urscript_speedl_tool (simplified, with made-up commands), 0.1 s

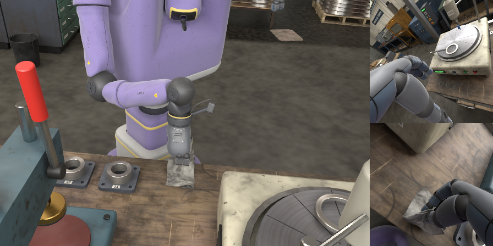R 33 649 773, 4 90 44, -7 44 -89, 0, tips 16 34 106, 26 43 108, 7 44 108. L 195 241 883, 0 100 1, -65 -1 76, 83, tips 17 11 104, 26 -92 107, 7 -92 107. Camera 718, 3 57 82, 100 -6 0

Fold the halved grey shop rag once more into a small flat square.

right: speedl(in_tool([-0.004, 0.036, 0.037, 0.63, -0.08, 0.03]), a=5)
right: rq_move(255)
right: set_thumb([0.000, 0.000, 0.000])
right: set_index([0.000, 0.000, 0.000])
right: set_middle([0.000, 0.000, 0.000])
left: speedl(in_tool([0.004, -0.003, 0.001, 0.00, 0.00, 0.00]), a=5)
left: rq_move(0)
left: set_thumb([0.000, 0.000, 0.000])
left: set_index([0.000, 0.000, 0.000])
left: set_middle([0.000, 0.000, 0.000])
